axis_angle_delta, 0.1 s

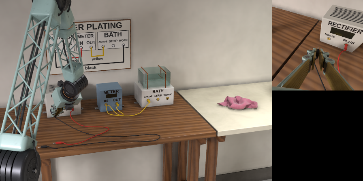R 786 223 84, 45 57 -68, 75 -66 -6, 11. Base. Camera -991 -697 948, 90 25 -35, 26 -97 0

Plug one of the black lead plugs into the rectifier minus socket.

position: 2.7 0.8 -0.5; rotation: -0.05 -0.01 -1.00 10.5; gripper: 0.0
